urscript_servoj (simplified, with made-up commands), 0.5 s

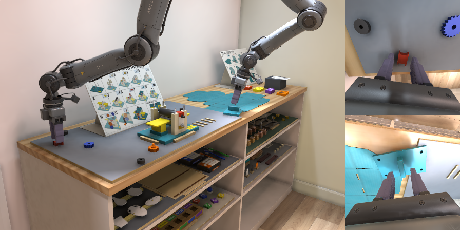R joints -50 24 19 106 -44 -34 25, 141 -393 912, 20 13 -97, -31 95 7, 38. L joints 13 -1 26 64 24 -74 28, 442 411 882, 0 0 -100, -97 24 0, 40. Torso joints 774. Base. Camera -578 988 1307, 60 -74 -30, -78 -63 0
right: servoj([-0.8811, 0.4220, 0.3352, 1.8510, -0.7752, -0.5854, 0.4316])
right: rq_move(152)
left: servoj([0.2301, -0.0146, 0.4470, 1.1127, 0.4121, -1.2929, 0.4926])
left: rq_move(146)
set_torso([0.774])
set_base([0.000, 0.000, 0.0000])

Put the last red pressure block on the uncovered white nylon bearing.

left: servoj([0.2368, -0.0162, 0.4566, 1.0868, 0.4039, -1.2701, 0.4948])
left: rq_move(254)
